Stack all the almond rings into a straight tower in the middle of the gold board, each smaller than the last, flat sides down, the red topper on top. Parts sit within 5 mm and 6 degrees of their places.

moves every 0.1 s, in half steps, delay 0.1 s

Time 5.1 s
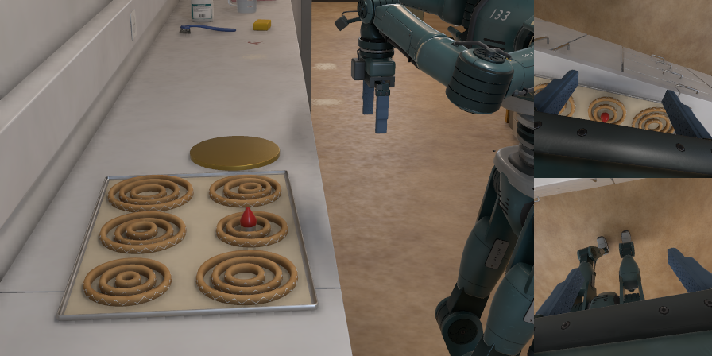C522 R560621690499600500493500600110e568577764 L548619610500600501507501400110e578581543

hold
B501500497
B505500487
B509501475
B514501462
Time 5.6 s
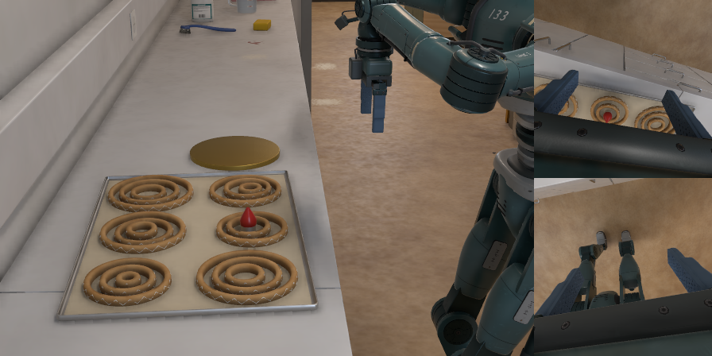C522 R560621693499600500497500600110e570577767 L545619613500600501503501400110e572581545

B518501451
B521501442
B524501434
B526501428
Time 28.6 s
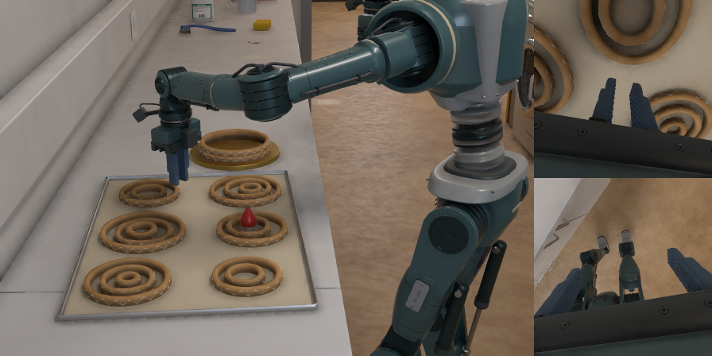C522 R565621740499600500557500582110e619577792 L448663639500600500555500583020e498596582

L482524418
L486526438500496500500
L491520462
L496510486
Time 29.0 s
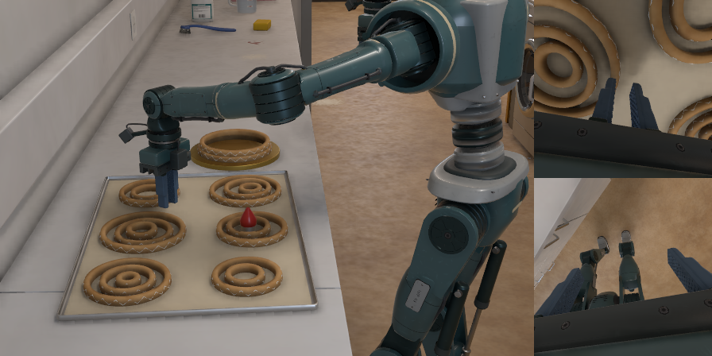C522 R565621740499600500557500582110e619577792 L444668623500600500552500585020e501595577

L500502496
hold
hold
L500502500
L500506500
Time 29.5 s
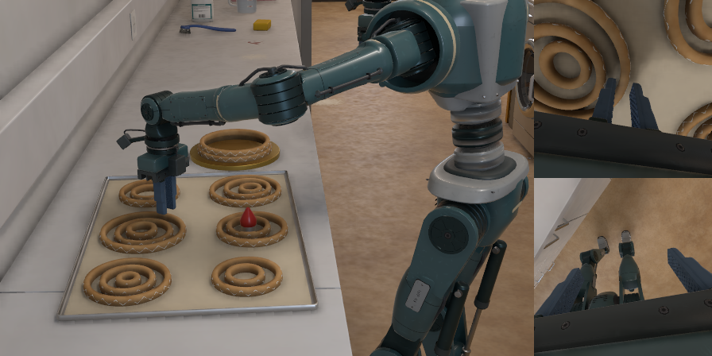C522 R565621740499600500557500582110e619577792 L444668622500600500552500585020e502595577

L502510500e498498502
L502512500e498496502
L500510500
L500510500
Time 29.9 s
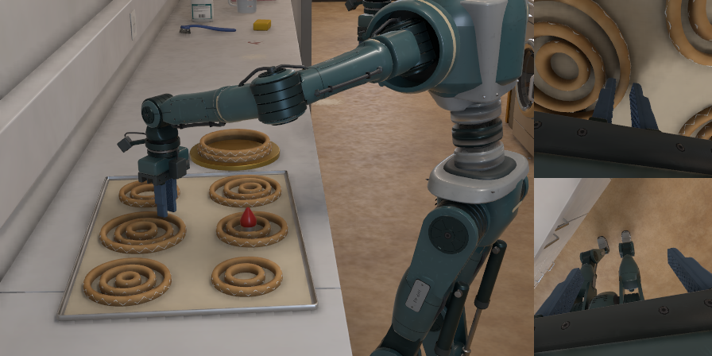C522 R565621740499600500557500582110e619577792 L444670622500600500552500586020e501595577

L500512500
L500512500
L500508500
L500504500
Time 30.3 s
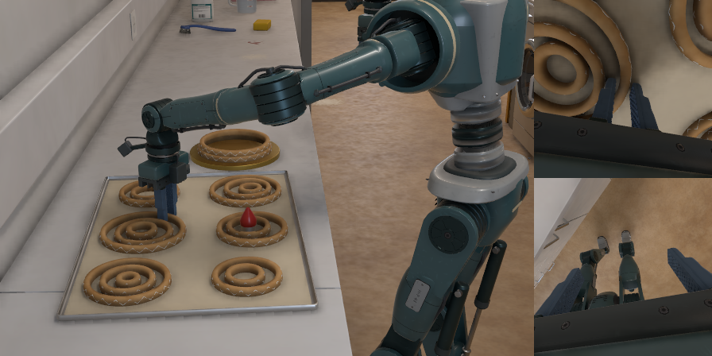C522 R565621740499600500557500582110e619577792 L444673622500600500552500586020e501596578

hold
hold
L500500500500500500489
hold
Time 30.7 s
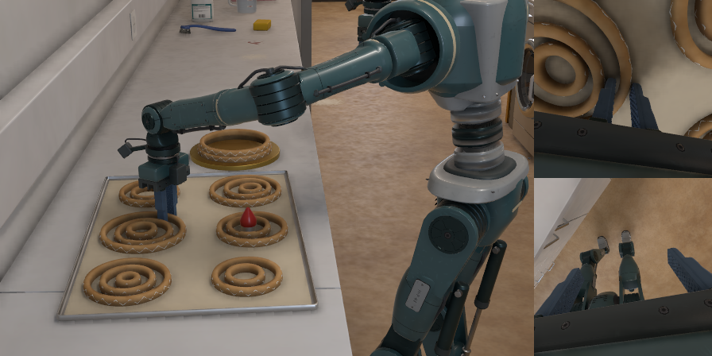C522 R565621740499600500557500582110e619577792 L444673622500600500552500586015e501596578

hold
hold
L500496500
L500478500500500500497
L502458504
